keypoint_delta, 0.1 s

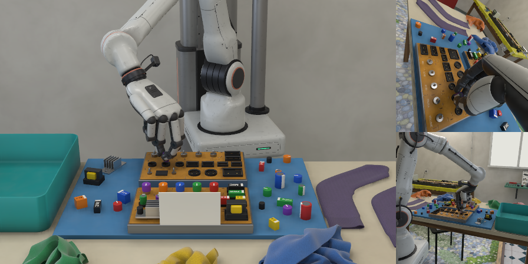R -92 609 1392, 0 100 -1, 74 -1 -67, 6, tips 21 52 176, 34 79 178, 9 79 178, -14 60 80, -31 60 72. Base. Camera 684, 0 37 93, 100 1 0

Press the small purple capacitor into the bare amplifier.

R500503501504500496494500501t503524491i498488496m499488494r500501501l501499501 B500500500
